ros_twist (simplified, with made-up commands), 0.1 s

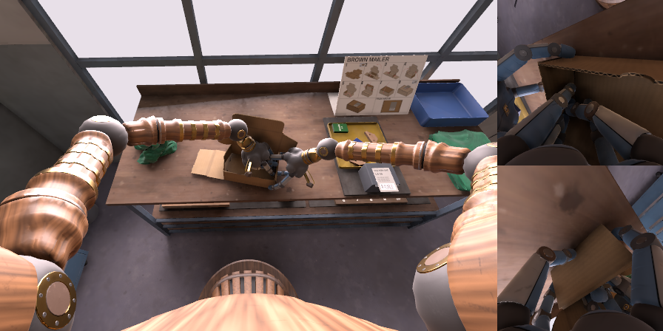R 600 -142 34, 15 60 -79, 18 77 61, 44, tips 0 -24 181, 86 4 181, 0 39 129, -84 5 181. L 604 -106 41, -10 -47 -88, -54 77 -34, 0, tips 0 -25 160, 23 -3 188, -1 -28 187, -28 -4 189. Base. Head -2 59. Camera 100 -2 910, 52 -2 -85, -3 -100 0

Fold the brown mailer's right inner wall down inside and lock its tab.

right_twist: {linear: {x: 0.000, y: -0.001, z: -0.006}, angular: {x: -0.02, y: 0.00, z: -0.04}}
right_gripper: {position: 0.040}
right_thumb: {thumb_x: 0.000, thumb_y: 0.000, thumb_z: 0.000}
right_index: {index_x: 0.000, index_y: 0.000, index_z: 0.000}
right_middle: {middle_x: 0.000, middle_y: 0.000, middle_z: 0.000}
right_ring: {ring_x: 0.000, ring_y: 0.000, ring_z: 0.000}
left_twist: {linear: {x: 0.000, y: 0.000, z: 0.000}, angular: {x: 0.00, y: 0.00, z: 0.00}}
left_gripper: {position: 0.000}
left_thumb: {thumb_x: 0.000, thumb_y: 0.000, thumb_z: 0.000}
left_index: {index_x: 0.012, index_y: -0.009, index_z: -0.001}
left_middle: {middle_x: 0.002, middle_y: 0.013, middle_z: -0.005}
left_ring: {ring_x: 0.015, ring_y: 0.008, ring_z: -0.006}
cmd_vel: {linear: {x: 0.000, y: 0.000}, angular: {z: 0.00}}
head: {pan: 0.00, tilt: 0.00}
